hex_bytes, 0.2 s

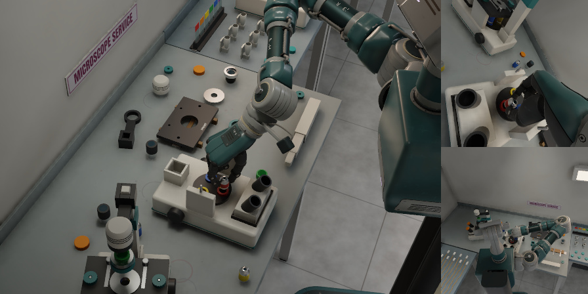R 61 1076 895, 0 100 0, -93 0 -36, 7, tips 16 32 124, 15 62 124, 6 45 63, -10 43 56, -22 41 51. Base. Camera 1186, 4 73 68, 100 -5 0

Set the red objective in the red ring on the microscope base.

7F88128347E58107E3FFF800800800800800800800800800800800800800800800800800800
